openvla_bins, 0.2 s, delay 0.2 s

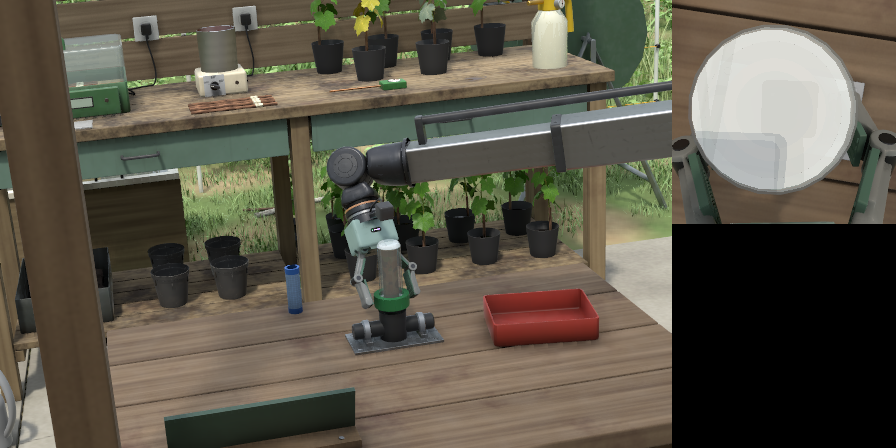R 90 119 1840, 28 92 -26, -92 18 -35, 72. Base. Camera 770, -7 -95 -31

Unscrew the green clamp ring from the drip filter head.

129 128 128 134 206 153 192 128 128 128
